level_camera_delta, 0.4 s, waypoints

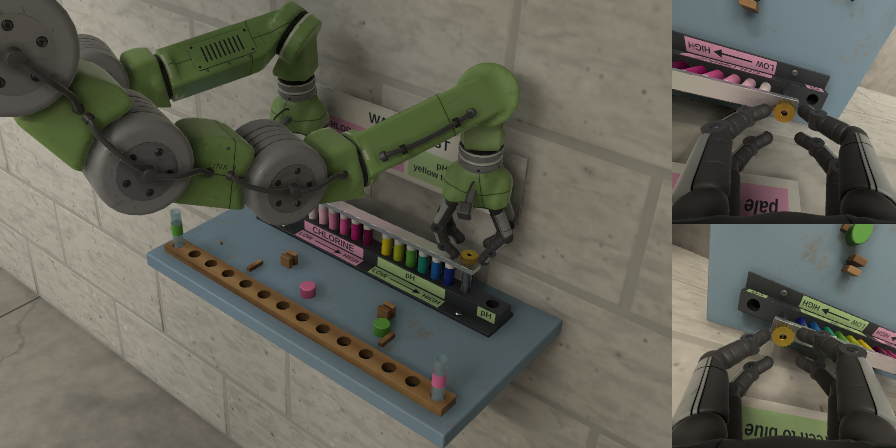R 202 672 992, 3 99 11, -94 0 33, 28, tips 18 -22 146, 18 22 147, -18 21 146, -18 -21 146. L -50 672 1216, 5 99 10, -88 0 47, 29, tips 19 22 147, 18 -22 147, -18 -21 146, -18 21 146. Base. Camera 770, 0 54 84, 100 -1 0

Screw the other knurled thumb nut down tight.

R486500498501392500499t500499500i500500500m500500500r500500500 L486501501497398500499t500500500i500500500m500499500r500501501 B500500500
